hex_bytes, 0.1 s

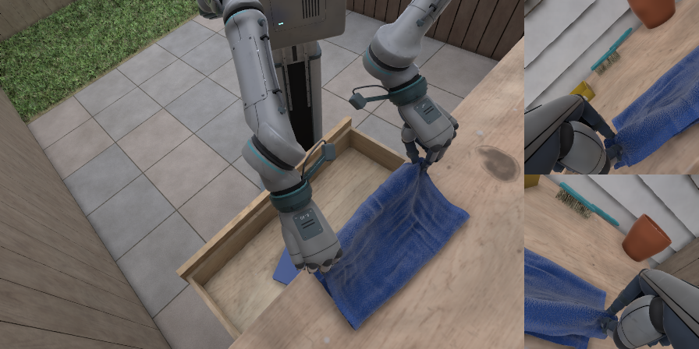R 12 549 184, 1 100 -5, 41 -5 -91, 0, tips 16 45 121, 16 61 122, 7 33 71, -8 29 64, -17 32 56. L 219 549 366, 5 100 -7, -58 9 81, 0, tips 16 -44 120, 16 -60 122, 7 -33 70, -8 -29 64, -17 -31 57. Camera 799, -14 82 56, 99 17 0

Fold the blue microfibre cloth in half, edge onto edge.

7CB7F66E87BA7FC80FFFF80080080080080080080080080080080080080080080080A8026E483D7FD80FFFF800800800800800800800800800800800800800800800
